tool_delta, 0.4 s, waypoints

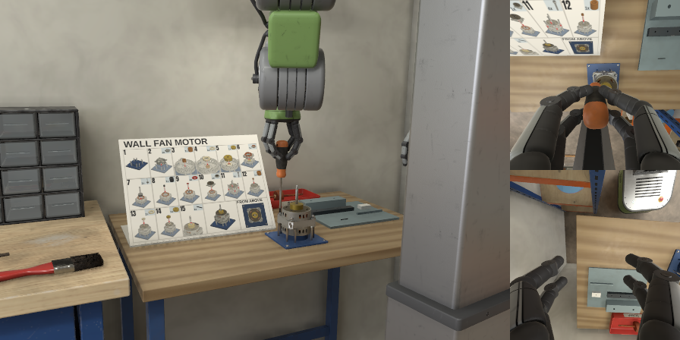R 492 215 1299, 0 100 0, -87 -1 -49, 90, tips 18 -53 146, 18 53 147, -18 53 147, -18 -53 147. L 74 189 1222, 0 100 0, 93 0 36, 7, tips 18 12 145, 18 -11 146, -18 -10 146, -18 12 146. Base. Camera 423, 0 19 98, 100 -1 0

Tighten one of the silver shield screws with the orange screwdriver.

R500500500500500500501t500500500i500500500m500501500r500500500 L500500501499500535493t499490496i503517492m503517492r503479490 B500500500
